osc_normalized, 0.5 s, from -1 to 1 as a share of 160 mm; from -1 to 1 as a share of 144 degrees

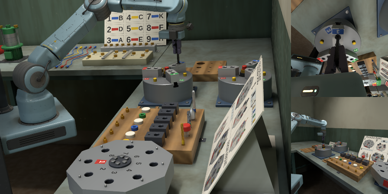R 658 -129 184, -1 0 -100, 57 -82 0, 7. Base. Camera -163 -1643 622, 37 86 -35, 90 -42 -9

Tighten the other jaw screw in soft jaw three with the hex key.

[-0.022, 0.029, -0.005, 0.000, 0.002, -0.430, 1.00, 0.000, 0.000, 0.000]
